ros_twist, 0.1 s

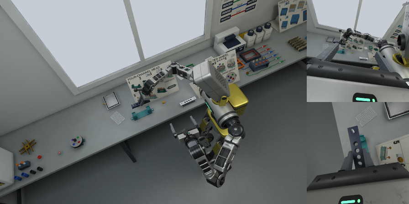R 511 -365 215, 52 1 -86, 1 -100 0, 30. L 346 97 560, -5 -97 -25, -100 5 3, 110. Base. Camera 536 604 1629, -7 -55 -83, -93 35 -15

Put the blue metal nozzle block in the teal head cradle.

right_twist: {linear: {x: 0.000, y: 0.000, z: 0.000}, angular: {x: 0.00, y: 0.00, z: 0.00}}
right_gripper: {position: 0.000}
left_twist: {linear: {x: 0.000, y: 0.000, z: 0.000}, angular: {x: 0.00, y: 0.00, z: 0.00}}
left_gripper: {position: 0.110}
cmd_vel: {linear: {x: -0.119, y: 0.007}, angular: {z: -0.03}}
